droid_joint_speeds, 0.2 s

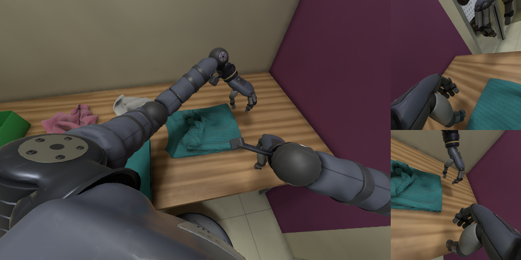R joints 70 26 -84 134 37 -102 89, 396 -24 162, 0 0 -100, 99 15 0, 41, tips 15 19 124, 21 75 125, 4 75 125, -13 75 122, -27 77 109. L joints 51 20 -30 69 77 -87 -58, 609 113 129, 0 -14 -99, -12 98 -14, 40, tips 15 -19 124, 21 -74 125, 4 -74 125, -13 -75 122, -28 -77 109. Torso joints 707. Base. Head 31 54. Camera 112 38 609, 50 30 -81, 52 -85 0

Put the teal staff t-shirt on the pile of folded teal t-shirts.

[0.00, -0.04, 0.00, -0.07, -0.01, 0.00, 0.01, 0.58, 0.000, 0.000, 0.000, 0.000, 0.000, 0.000, 0.000, 0.000, 0.000, 0.000, 0.000, 0.000, 0.000, 0.000, 0.000, 0.02, 0.00, 0.00, -0.04, -0.02, 0.01, 0.01, 0.58, 0.000, 0.000, 0.000, 0.000, 0.000, 0.000, 0.000, 0.000, 0.000, 0.000, 0.000, 0.000, 0.000, 0.000, 0.000, 0.000, 0.000, 0.000, 0.00, 0.00, 0.00]
